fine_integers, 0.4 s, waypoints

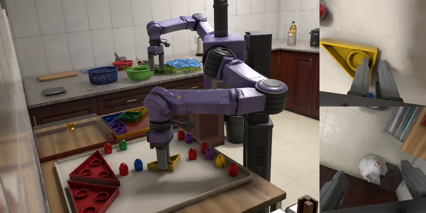R 400 -245 200, 0 0 -100, 36 93 0, 94. L 254 552 34, 0 0 -100, 16 99 0, 16. Base. Camera 94 1388 502, 18 -93 -31, -98 -16 -8
40026,-24514,20007,5812,30867,28,9400,25415,55195,3358,-2577,-31306,6,1634,0,0,0

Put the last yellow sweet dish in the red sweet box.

40018,-24528,20003,5812,30869,30,9400,25573,54931,3940,-2440,-31317,10,34,-11,0,2
